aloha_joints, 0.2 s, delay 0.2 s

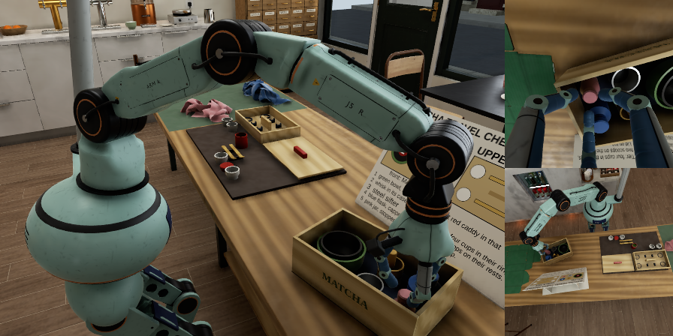R joints 55 54 55 8 66 -118, 362 -546 101, 0 0 -100, 50 87 0, 36, tips 0 -27 147, 22 13 146, -22 13 146. Torso joints 255. Base. Camera -55 -878 583, 34 82 -47, 92 -39 -2
[0.961, 0.943, 0.956, 0.133, 1.157, -2.061, 0.25, 0.000, -0.027, 0.147, 0.022, 0.013, 0.146, -0.022, 0.013, 0.146, 0.255, 0.000, 0.000, 0.000]

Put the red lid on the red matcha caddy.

[0.963, 0.936, 0.949, 0.133, 1.173, -2.061, 0.25, 0.000, -0.026, 0.146, 0.022, 0.013, 0.146, -0.023, 0.013, 0.146, 0.255, 0.000, 0.000, 0.000]
